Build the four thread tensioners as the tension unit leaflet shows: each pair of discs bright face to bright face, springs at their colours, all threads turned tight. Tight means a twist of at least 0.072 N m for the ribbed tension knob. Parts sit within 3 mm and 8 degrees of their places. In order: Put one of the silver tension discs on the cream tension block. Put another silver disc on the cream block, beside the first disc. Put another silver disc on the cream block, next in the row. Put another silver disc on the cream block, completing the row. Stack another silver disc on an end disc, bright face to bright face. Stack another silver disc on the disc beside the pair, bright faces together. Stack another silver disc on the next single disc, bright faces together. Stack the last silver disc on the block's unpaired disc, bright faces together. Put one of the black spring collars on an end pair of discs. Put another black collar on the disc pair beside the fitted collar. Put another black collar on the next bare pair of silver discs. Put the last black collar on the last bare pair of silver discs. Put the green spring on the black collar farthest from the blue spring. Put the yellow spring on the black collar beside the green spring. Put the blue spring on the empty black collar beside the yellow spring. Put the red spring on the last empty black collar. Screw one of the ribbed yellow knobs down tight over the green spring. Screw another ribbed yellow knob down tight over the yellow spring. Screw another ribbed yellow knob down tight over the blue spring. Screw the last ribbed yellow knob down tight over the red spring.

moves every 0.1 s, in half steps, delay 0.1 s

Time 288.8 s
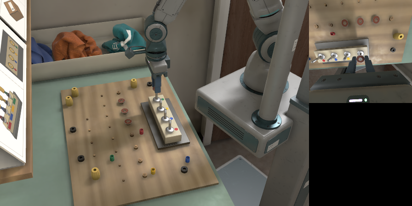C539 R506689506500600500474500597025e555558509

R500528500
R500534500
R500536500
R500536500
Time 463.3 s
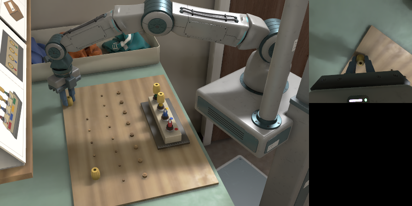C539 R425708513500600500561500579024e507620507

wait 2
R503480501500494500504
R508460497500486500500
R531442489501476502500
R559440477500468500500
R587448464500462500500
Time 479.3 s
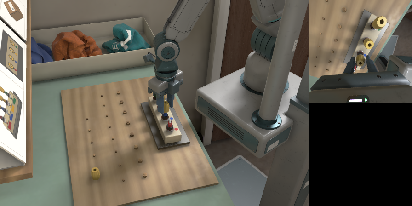C539 R513689480500600500556500583033e561557490

R503498501498384501500
R500500500500384500500
R500500500500384500500
R500500500500384500500e493500522
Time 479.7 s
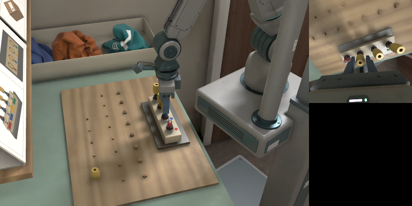C539 R513689480500600500478500597033e559557496

R501500502499384498500
R502500499499384498500
R500500500498384501500
R500500500498384501500
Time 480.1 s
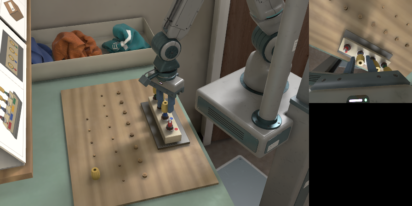C539 R513689480500600500414500551033e557557502

R500500500498384501500
R499500498500384500500e490504525
R500498500500384500500
R500498500498384501500
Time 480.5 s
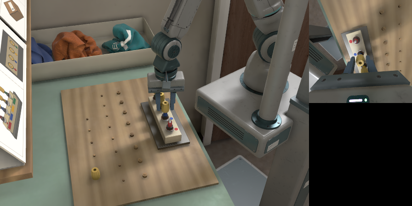C539 R513689480500600500404500472033e555558507

R501500502497384499500
R501500502499386498500e488506529
R500500500500402500500
R499500498498424501500
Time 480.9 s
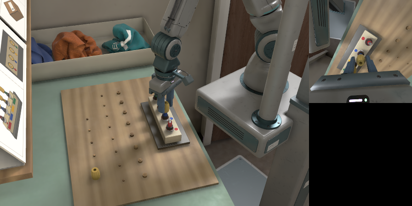C539 R513688480500600500453500412033e553559514

R500500500498456501500
hold
hold
R502500499500500500484
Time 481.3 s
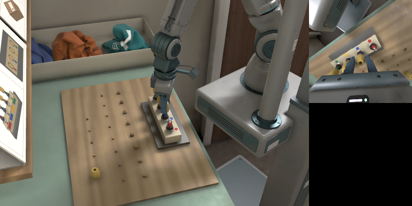C539 R513689480500600500479500402033e552560516

hold
hold
hold
hold
R500500500500500500504
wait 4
R500500500500528500500
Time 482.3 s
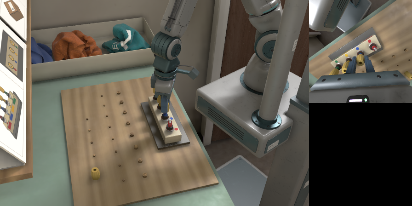C539 R513689480500600500479500402024e552560516

R500500500500558500500
R500500500502586499500
R500500500502602499500
R500500500502612499500
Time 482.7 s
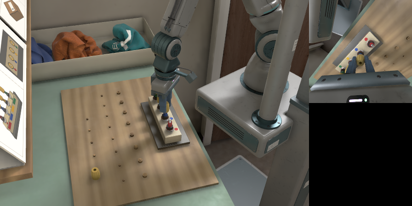C539 R513689480500600500447500415024e553559513

R501500502502614499500
R501500502502614499500
R501502502502614499500
R501502502502614499500
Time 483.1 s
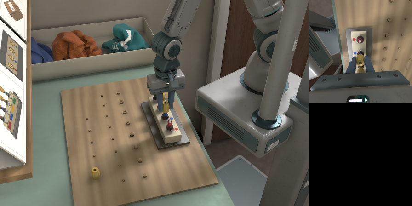C539 R513689480499600499402499478024e556558507

R501502502502614499500
R501502502502614496500
R501502502501616497500
R501502502502616499500
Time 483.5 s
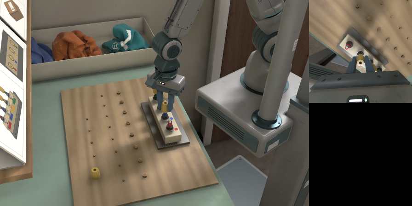C539 R513689480500600500422500563024e558557500

R501502502502614499500e510500465
R501502502502614499500
R501502502502614499500
R501502502502614499500
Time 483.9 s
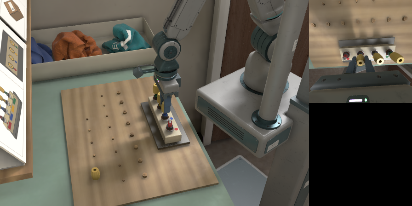C539 R513689480499600500491500600024e560557493

R501502502502614499500
R501502502502616499500
R501502502502616499500
R501502502502614499500
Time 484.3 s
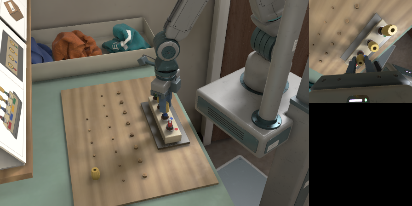C539 R513689480499600499566501575024e562557488

R501502502502614499500
R501502502503614498500
R501502502503614498500
R499502503502614499500e510510457
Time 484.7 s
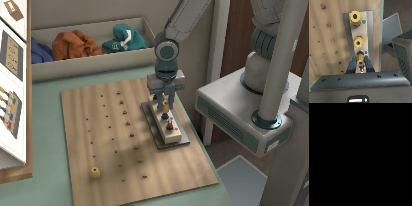C539 R513689480499600499600501505024e563558482

R499502503502614499500
R499502503502614499500
R499502503502612499500
R499502503503600501500
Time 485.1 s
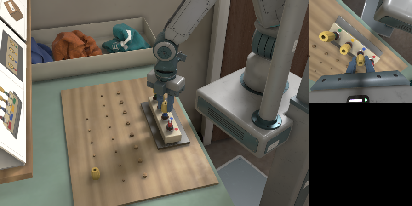C539 R513689480500600499574500432024e566560474

R499502503503584501500
R499502503503556501500
R499502503503530501510
R499502503500510500509
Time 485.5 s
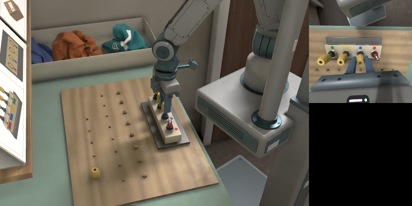C539 R513689480500600499531500405029e567562470

R500502500500502500500
R500500500
hold
hold
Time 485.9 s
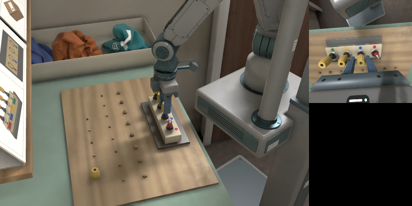C539 R513689480500600500528500404033e566562470

hold
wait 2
R501500502500474500500
R501500502500444500500
R500500500500412500500
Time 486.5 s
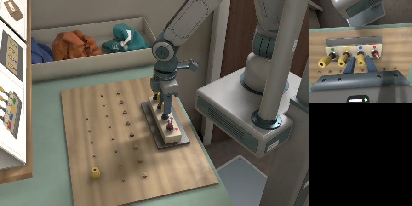C539 R513689480500600500539500408033e566561472

R500500500500394500500
R502498499500386500500
R501500502499384498500
R500500500499384498500
